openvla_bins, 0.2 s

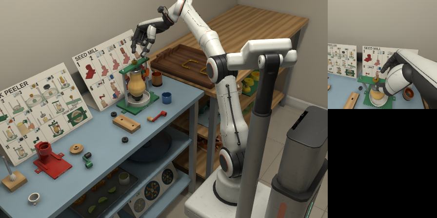R -120 -276 1564, -38 91 16, -71 -39 59, 22, tips 21 36 177, 22 97 178, 9 61 105, -14 57 94, -30 55 85. Base. Camera 985, -4 -80 -59

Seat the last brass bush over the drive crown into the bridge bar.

123 135 128 128 128 128 44 128 128 128 128 129 128 128 128 128 128 128 128 128 128 128 128 128 128
